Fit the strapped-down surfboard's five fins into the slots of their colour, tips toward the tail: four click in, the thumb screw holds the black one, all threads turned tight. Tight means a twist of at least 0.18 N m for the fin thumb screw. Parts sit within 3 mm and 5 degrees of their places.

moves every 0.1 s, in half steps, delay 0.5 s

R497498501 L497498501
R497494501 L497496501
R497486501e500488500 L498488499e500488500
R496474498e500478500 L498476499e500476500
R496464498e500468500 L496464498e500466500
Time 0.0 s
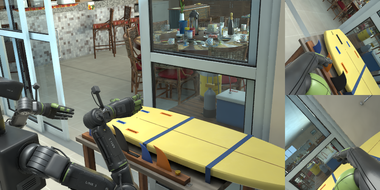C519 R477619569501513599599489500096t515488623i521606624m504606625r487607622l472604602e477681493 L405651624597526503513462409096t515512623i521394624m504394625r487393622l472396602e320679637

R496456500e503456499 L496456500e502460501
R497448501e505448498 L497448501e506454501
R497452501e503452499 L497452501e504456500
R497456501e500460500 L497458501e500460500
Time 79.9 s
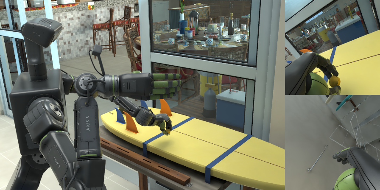C519 R512570480572513568569490428096t515488623i521606624m504606625r487607622l472604602e456633427 L523686631532591526461537416019t515471624i524438625m506436625r490457556l478459551e445632649

L460500603495492506500
L454502602491490509500
L449504600488488510500e452474527
L444506595486488511500
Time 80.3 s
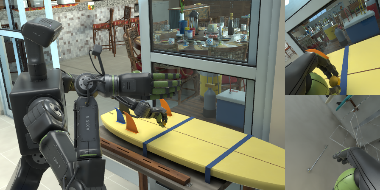C519 R512570480572513568569489428096t515488623i521606624m504606625r487607622l472604602e456633427 L519686654530591528465537414019t515471624i524438625m506436625r490457556l478459551e434627659

L441506593484488510500
L436508591482488513500
L431508586481488515500
L431508582481488515500
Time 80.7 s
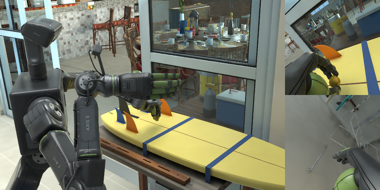C519 R512570480572513568569489428096t515488623i521606624m504606625r487607622l472604602e456633427 L511687677523594525469532410019t515471624i524438625m506436625r490457556l478459551e423624667

L434510576482488513500
L448508559486490511500
L461504541489492508500
L481500519t500486496l500499500
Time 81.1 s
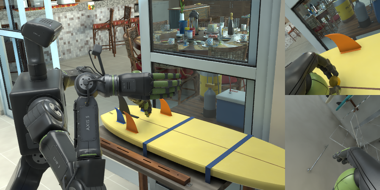C519 R512570480572513568569489428096t515488623i521606624m504606625r487607622l472604602e456633427 L498689697513598515475518405019t515471624i524438625m506436625r490457556l478459551e413619671

hold
hold
hold
hold
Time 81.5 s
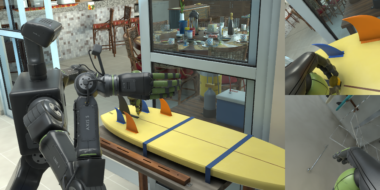C519 R512570480572513568569489428096t515488623i521606624m504606625r487607622l472604602e456633427 L485692712503600503483503402019t515471624i524438625m506436625r490457556l478459551e407617673

L499496497499500502500
Le503494499
L499496497
hold
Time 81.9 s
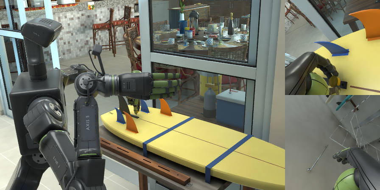C519 R512570480572513568569489428096t515488623i521606624m504606625r487607622l472604602e456633427 L482692715501600500484500401019t514471624i524438625m506436625r490457556l478458551e407617673

hold
hold
L499502497
L502506496
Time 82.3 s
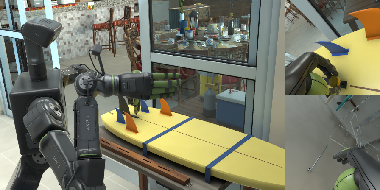C519 R512570480572513568569489428096t515488623i521606624m504606625r487607622l472604602e456633427 L482692715500600500484500401019t514471624i524438625m506436625r490457556l478458551e407617673

L502508496
L502508496
L501508498
L498508499
L497508501
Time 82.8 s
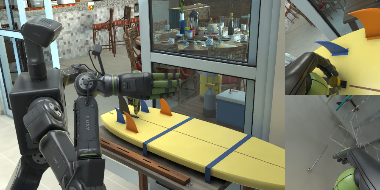C519 R512570480572513568569489428096t515488623i521606624m504606625r487607622l472604602e456633427 L482693714500600500484500401019t514471624i524438625m506436625r490457556l478458551e407616673

L498506499
L496506498t502486496i498509497
L497506496
L499506497
